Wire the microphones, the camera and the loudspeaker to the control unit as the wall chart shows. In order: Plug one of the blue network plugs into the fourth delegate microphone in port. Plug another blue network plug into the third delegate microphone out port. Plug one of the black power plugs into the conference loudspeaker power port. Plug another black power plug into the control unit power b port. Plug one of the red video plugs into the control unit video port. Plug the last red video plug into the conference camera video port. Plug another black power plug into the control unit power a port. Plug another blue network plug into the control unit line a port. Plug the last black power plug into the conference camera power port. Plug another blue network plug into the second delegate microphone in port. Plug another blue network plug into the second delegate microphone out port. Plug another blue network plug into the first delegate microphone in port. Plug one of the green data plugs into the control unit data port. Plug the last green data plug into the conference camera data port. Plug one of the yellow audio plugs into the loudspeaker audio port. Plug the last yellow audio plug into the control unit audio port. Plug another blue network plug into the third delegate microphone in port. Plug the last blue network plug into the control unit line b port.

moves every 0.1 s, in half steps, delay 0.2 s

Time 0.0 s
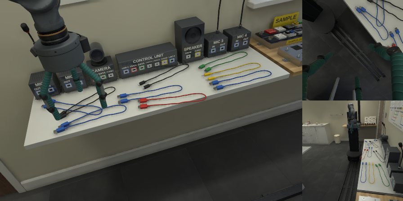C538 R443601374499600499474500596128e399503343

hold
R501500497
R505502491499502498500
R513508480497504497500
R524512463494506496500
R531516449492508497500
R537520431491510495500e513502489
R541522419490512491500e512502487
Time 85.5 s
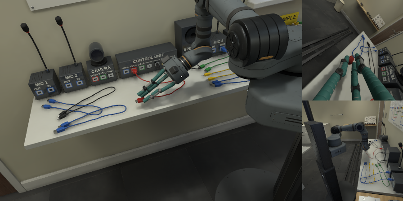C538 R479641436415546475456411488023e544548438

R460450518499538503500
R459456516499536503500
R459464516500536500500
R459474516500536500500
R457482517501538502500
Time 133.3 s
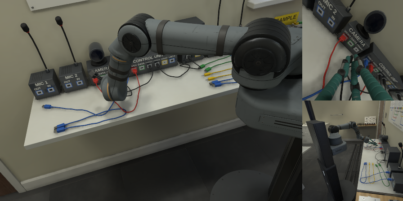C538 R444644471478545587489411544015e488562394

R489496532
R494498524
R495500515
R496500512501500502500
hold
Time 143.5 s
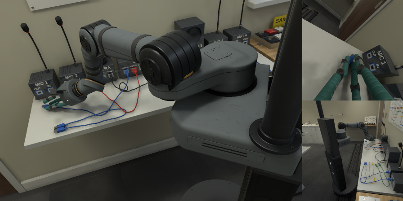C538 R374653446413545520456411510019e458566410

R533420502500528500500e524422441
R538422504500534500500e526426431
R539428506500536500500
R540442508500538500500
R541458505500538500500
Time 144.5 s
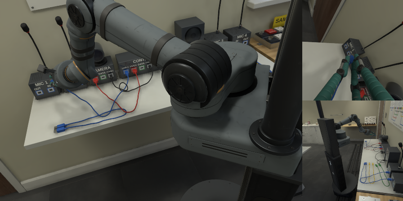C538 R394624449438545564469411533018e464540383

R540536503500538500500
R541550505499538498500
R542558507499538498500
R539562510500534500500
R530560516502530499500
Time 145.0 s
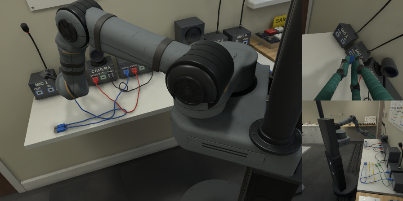C538 R404633451460546580480411541018e457548377

R514548525500520500500
R501532530
R499514520
R500504506500500500500
hold
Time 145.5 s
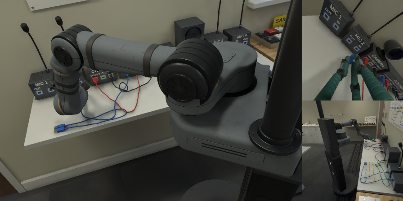C538 R408645457476546586488411544018e452560379

hold
hold
hold
hold
hold
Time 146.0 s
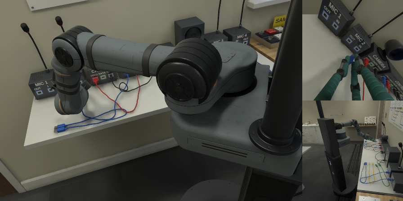C538 R408645457476545586488411544018e452560379

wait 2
R499500503
R494500524
R490498545501502497500
R487500548
R488500541
R491498532
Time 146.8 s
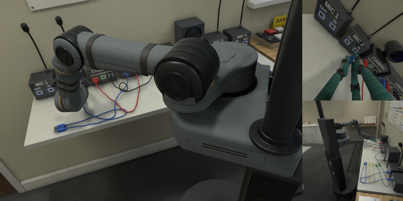C538 R407645463478545587487411543018e450561384

R494500522
R496500512
hold
hold
hold
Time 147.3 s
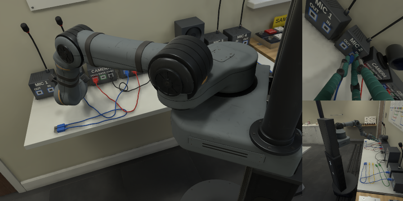C538 R405645469477545586487411543018e450562388

R498500505
R496500512
R495500519
R493500524
R492500529
R493500526
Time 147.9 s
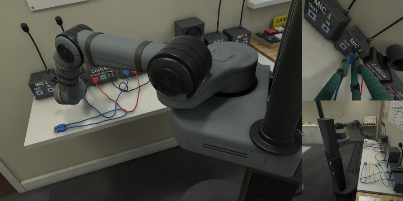C538 R405645469478546586487411544019e449562389

R495500519
R497500510
R502500499
R501500497
hold
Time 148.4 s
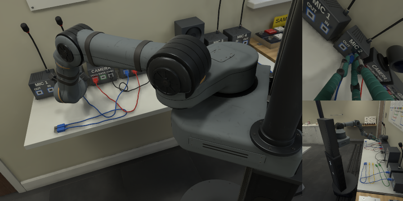C538 R405645470477546586487411544018e450562389

hold
R502500499500502500510
R501500497500500500508
hold
hold
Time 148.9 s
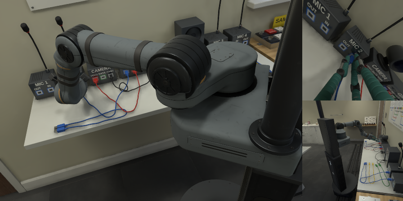C538 R405645470477545586487411543024e449562389

hold
hold
R505476485500498500500
R509454468500492500500
R510458455500480500500
R510476451502468499500
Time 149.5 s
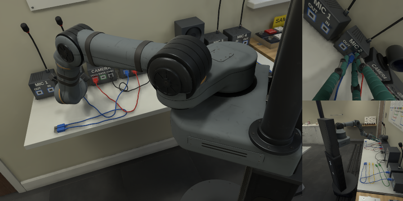C538 R405642468476545586487411543027e452557386

R510488451502464499500
R510492449500462500500
R509492447500462500500
R509494447500462500500
R509496447500460500500
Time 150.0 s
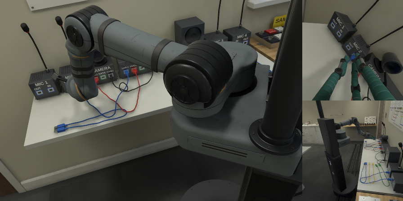C538 R408636454451545575474411537027e465548384

R510500449500460500500
R508500450500462500500
R507502448498462501500
R509504447498460501500e542496531
R509506447500460500500
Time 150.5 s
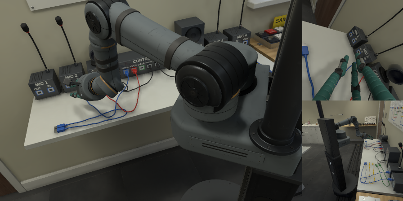C538 R411635440428545553463411526027e476545390

R509510447500460500500
R509514447499460498500
R508516450499460498500
R508518450498460501500
R506524450498462501500
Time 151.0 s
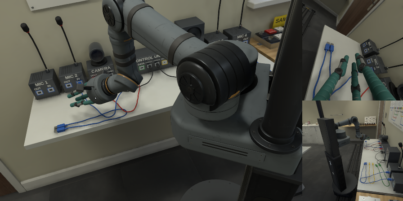C538 R413637425414546524456411511027e484546398

R501530454500466500500
R492538469500476500500
R486540486500488500500
R490526496
hold
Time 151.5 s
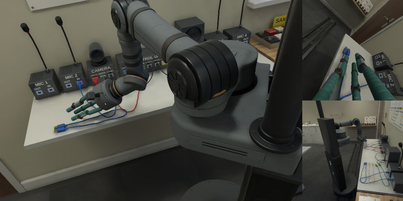C538 R413645415411545500455411500027e484554405

hold
hold
hold
hold
hold
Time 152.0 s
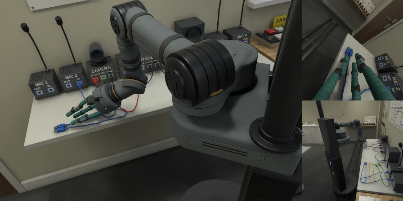C538 R412647414411545499455411499027e483555405

R477498507
R451496513
R439498514e466504485
R441498513e470508484
R457506511500500500500
R473516507
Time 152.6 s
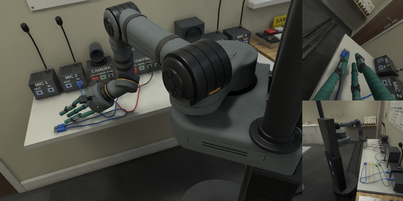C538 R402647417411545499455411499027e477557403

R488522503
R496520501
R502512499
R498508501
R484506502
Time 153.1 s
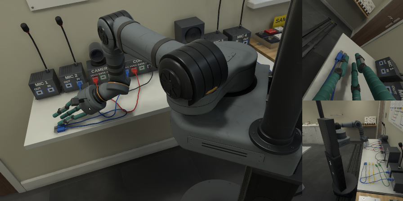C538 R397650418411545498455411499026e474561403

R467506504
R460506501
R458504502
R459502499
R460500501
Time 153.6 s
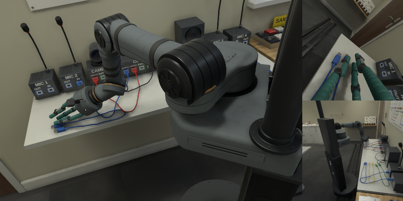C538 R390651418411545498455411499025e469563402

R461500500
R466500501
R481500501
R494496500
R504478500500498500500e511486496
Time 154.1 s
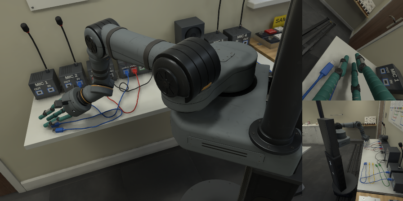C538 R380651418411546499454411499027e464564400

R513464499500494500500
R530474499500486500500
R545494499500478500500
R553506503500476500500
R551506499500474500500
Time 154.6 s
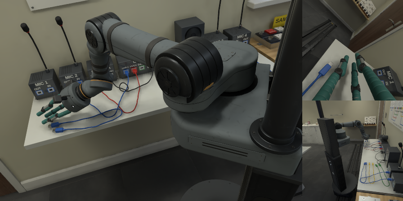C538 R385646418411546492455411496027e468559404

R542504498500478500500
R532504498498484501500
R516504498497490499500
hold
R500500500
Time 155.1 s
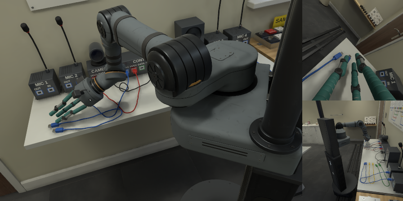C538 R396647418414545476457411488027e472560414

hold
hold
hold
R498498501501510502500
R496498500501518502500
R487510494500514500500
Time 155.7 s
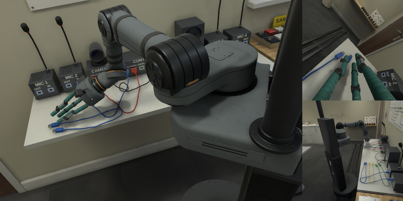C538 R396647418414545476456411488027e472560413

R476526494
R480532497
R494528500
R502514499
hold
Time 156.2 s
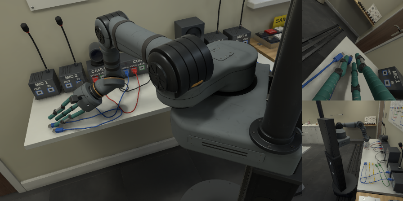C538 R392653417412545483456411492027e470565411

hold
R500502500
hold
hold
hold
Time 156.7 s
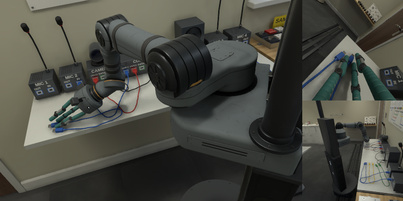C538 R392653417412545483456411491027e470565411

R500498500500500500482
hold
R500498500
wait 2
R501496502
R503470507500502500500
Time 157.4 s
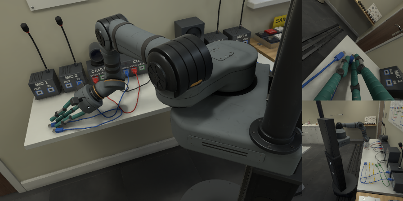C538 R392653417412545483456411492019e470565411

R505444517500506500500
R499432541500512500500e515444490
R492432566500520500500
R489432580500524500500
R489438582500528500500
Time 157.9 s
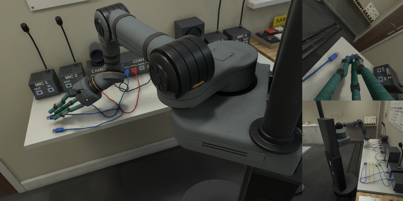C538 R392641424412545489455411495019e472553409

R493450574500532500500
R497460562501536502500
R501474547501538502500
R504488537500540500500e503496449
R506498526500538500500
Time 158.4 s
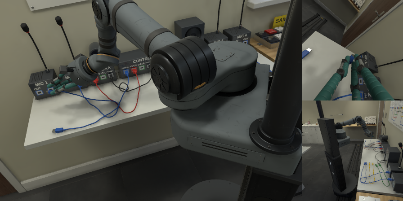C538 R390627443412545515455411508019e473543405

R509504518502538499500
R510508515502540499500
R510510513500540500500
R508512510500540500500
R509516505500540500500
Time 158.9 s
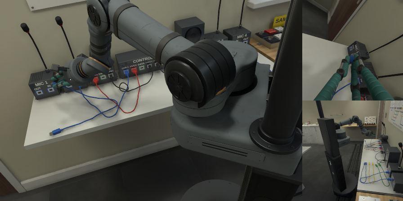C538 R392627449422545544461411523019e472545391

R509520501502538499500
R508524499502538499500
R507526497500540500500
R509530494499540498500
R509532490501538497500
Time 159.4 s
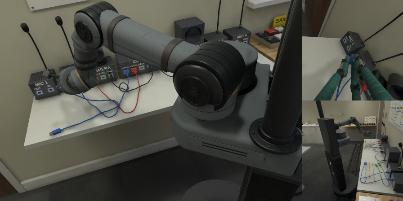C538 R395632451442545568472411535019e464550380

R508536488501538497500
R507536491502538499500
R506538498500534500500
R501536513500522500500
R496528527500510500500
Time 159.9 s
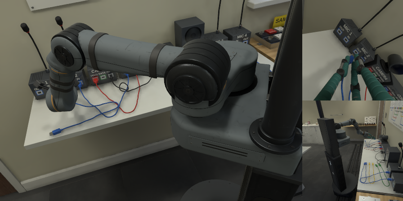C538 R397641449472545585486411543019e450560373

R496514521
R497504508
hold
hold
hold
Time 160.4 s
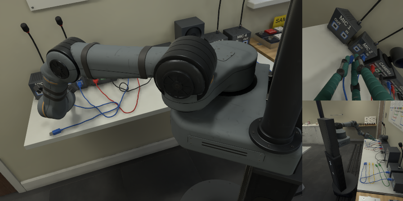C538 R396645453476545586488411544019e448565375

hold
hold
hold
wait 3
R494498524501502497500
R488496546502502495500
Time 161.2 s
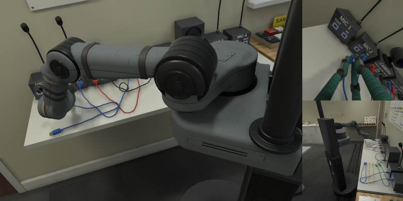C538 R396645453476545586488411543019e448565375

R487498553
R487498542
R491496532
R494498522
R496502512
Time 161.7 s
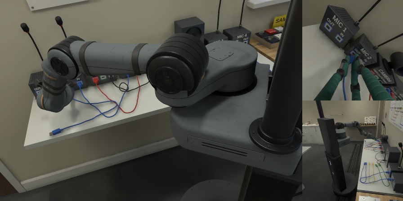C538 R393644464478545587486411543019e445567383

hold
hold
R497502508
R495502515
R494502522
R494502524
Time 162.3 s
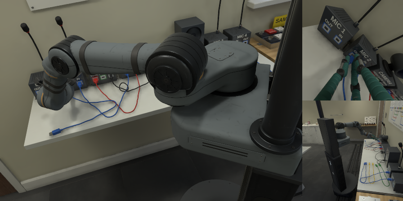C538 R393644465478545586486411543019e445567384

R492502529
R492502529
R495500519
R499500509
R501500497
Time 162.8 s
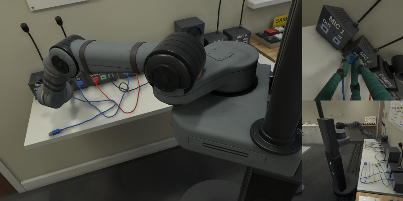C538 R392645467478546586486411544019e444567386

R503500497
hold
hold
hold
R501500497500502500510
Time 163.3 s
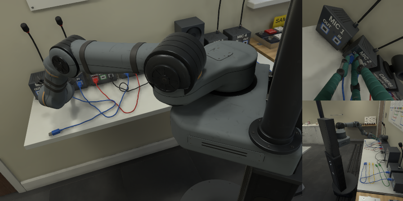C538 R392645467477545586486411543019e445567385

R501500497500502500508
hold
hold
hold
hold
R505476485500496500500
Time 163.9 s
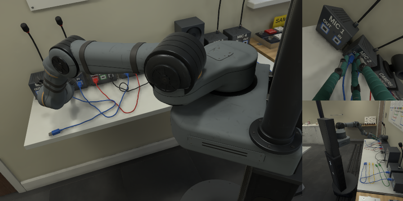C538 R392645467478545586487411543027e445568385

R511456468500490500500
R515458455500480500500
R516478455500468500500
R516490455500464500500
R518492454500464500500
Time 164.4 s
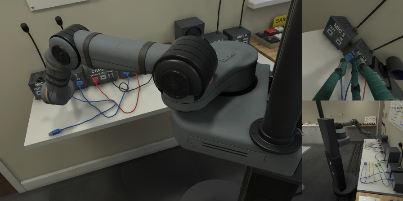C538 R395637458464545582480411540027e453557380

R518492452500462500500
R516494455500462500500
R516496455500462500500
R516498455500460500500
R516500453500460500500
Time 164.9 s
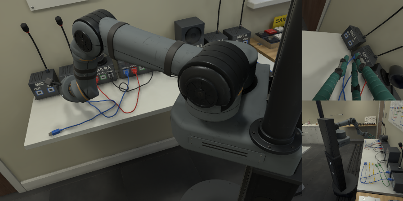C538 R400635445438545564468411531027e469551380

R514500454500462500500
R514502454500460500500
R516502453500460500500e514482551
R516504453500460500500
R512506454498460501500
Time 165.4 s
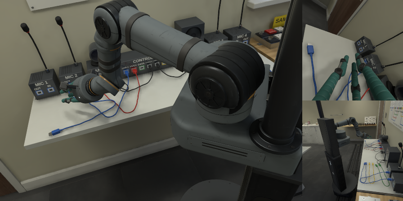C538 R405635432420545539458411518027e479547388

R514508454498460501500
R516510453500460500500
R516514455500460500500
R515518455498460501500
R509522458500460500500
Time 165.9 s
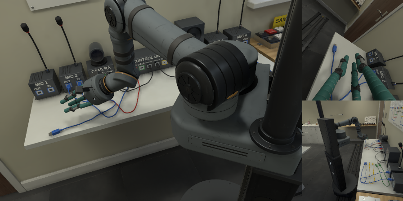C538 R409638419411546507454411503027e484547399

R504528462500464500500
R495538472500476500500
R488540485500490500500
R489524494500496500500
hold
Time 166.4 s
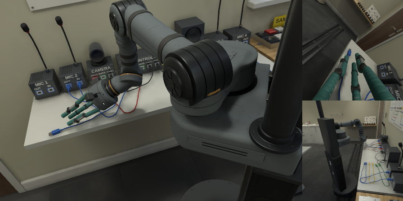C538 R409646410412545484455411492027e482556406

hold
hold
hold
R488504498500492500500
R475508497500484500500
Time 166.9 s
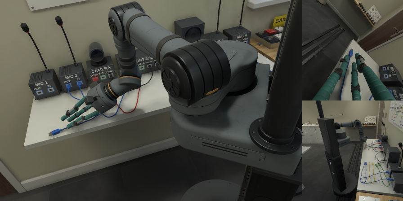C538 R408647410412545484455411492027e482557407

R466510496500480500500
R465510493500480500500
R465510493500480500500
R467514494500480500500
R475520497500486500500
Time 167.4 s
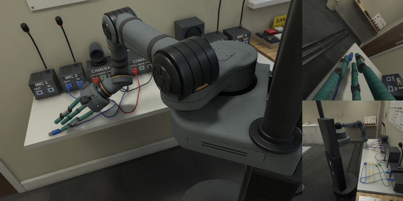C538 R400650408417545469458411484027e474562411

R486524497500492500500
R495514498e496520491
hold
hold
R498502501
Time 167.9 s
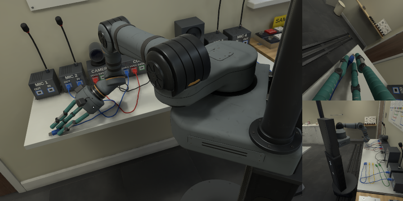C538 R397653407419545462459411481027e471567412

hold
hold
R498500501502502499482
hold
R498500501500500500500
hold
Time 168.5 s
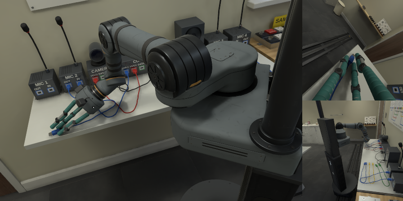C538 R396653407419546463459411481025e471567411

hold
R502494499
R503468503500504500500
R502442510500510500500
R495434515500520500500
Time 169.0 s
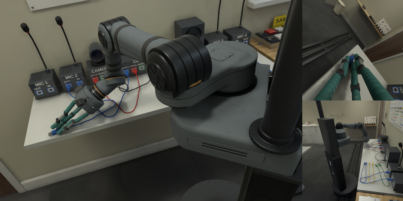C538 R396652407419546463459411481019e472564411

R489440522500532500500
R486446525500536500500e518448448
R484448526501538502500
R484452526499538503500
R484456526500538500500
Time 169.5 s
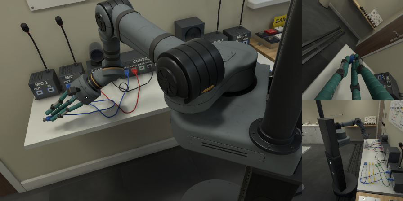C538 R394636413413546484455411492018e476548400

R484462526500538500500
R484468526500538500500
R486478525500538500500
R484484526500538500500
R484490524501538502500
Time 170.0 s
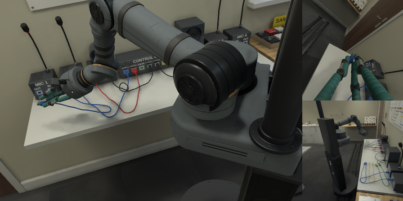C538 R390626420412546516455411508019e476540386

R484494524503538501500
R484502524502540499500
R482506524500540500500
R484510524500538500500
R484514524500538500500
